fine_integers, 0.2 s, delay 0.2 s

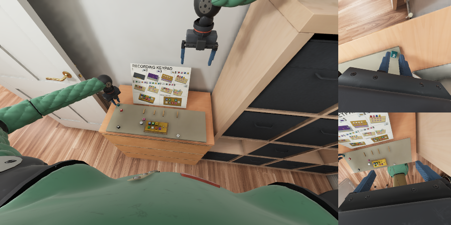R 637 -61 461, 0 0 -100, 0 -100 0, 110. L 672 465 49, 0 0 -100, 85 -52 0, 24. Camera 133 11 804, 54 5 -84, 10 -100 0
63720,-6055,46060,31402,0,-41,11000,67173,46451,4909,27386,15326,-42,2430

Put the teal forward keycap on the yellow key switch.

63735,-6043,46050,31412,-2,-24,11000,66858,46087,3430,27752,14743,115,2430
